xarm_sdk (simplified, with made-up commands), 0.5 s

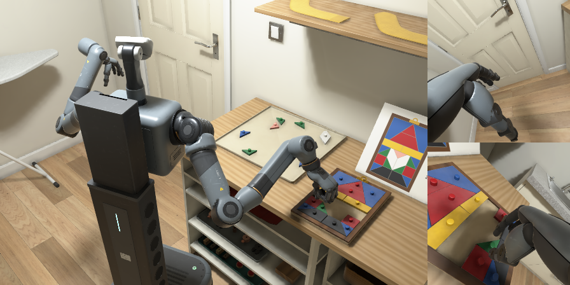R 183 -660 65, -1 3 -100, -26 -96 -3, 14, tips 17 25 124, 25 68 125, 6 43 74, -13 40 66. L 450 426 228, 0 0 -100, -100 0 0, 96, tips 17 13 122, 29 -106 123, 6 -107 125, -18 -107 121. Base. Camera -999 -796 1105, 74 36 -57, 42 -91 -3
right.set_servo_cartesian([182.5, -660.2, 64.9, -178.4, 1.0, -15.1])
right.set_gripper_position(123)
right.move_thumb(16.7, 25.1, 123.8)
right.move_index(25.4, 67.6, 125.0)
right.move_middle(5.6, 43.3, 73.8)
right.move_ring(-13.1, 40.3, 65.9)
left.set_servo_cartesian([450.3, 426.0, 228.0, 180.0, 0.0, -90.0])
left.set_gripper_position(850)
left.move_thumb(16.9, 12.6, 122.0)
left.move_index(29.1, -106.0, 123.5)
left.move_middle(5.6, -106.9, 124.6)
left.move_ring(-18.0, -107.0, 121.0)
base.move(0.0, 0.0, 0.0)

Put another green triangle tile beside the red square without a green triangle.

right.set_servo_cartesian([292.6, -615.5, 70.5, -178.3, 0.0, 7.0])
right.set_gripper_position(127)
right.move_thumb(16.8, 24.5, 123.8)
right.move_index(25.7, 67.0, 125.1)
right.move_middle(5.6, 43.2, 74.8)
right.move_ring(-13.2, 40.4, 65.9)
left.set_servo_cartesian([450.6, 426.1, 228.0, 180.0, 0.0, -90.0])
base.move(0.0, -0.1, 0.0)
